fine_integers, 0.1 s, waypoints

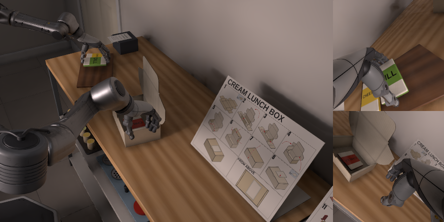R 630 -247 167, 0 0 -100, 93 36 0, 57, tips 13 14 134, 25 87 136, 6 87 136, -11 87 131. L 593 470 58, 2 -4 -100, -97 23 -3, 104, tips 8 13 131, 25 -114 134, 6 -114 135, -11 -114 131. Base. Camera 418 -1110 920, 26 75 -60, 94 -33 0
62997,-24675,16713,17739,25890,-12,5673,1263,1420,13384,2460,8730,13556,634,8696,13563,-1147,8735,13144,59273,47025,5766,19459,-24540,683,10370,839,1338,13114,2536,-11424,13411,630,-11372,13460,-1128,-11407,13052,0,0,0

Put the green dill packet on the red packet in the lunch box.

62949,-24790,16713,17551,26015,116,5644,1272,1475,13463,2459,8748,13557,632,8702,13558,-1145,8753,13146,58944,46081,10766,19274,-24644,668,9665,640,230,13314,2490,-10483,13678,616,-10945,13501,-1133,-11203,13098,-2,-69,8
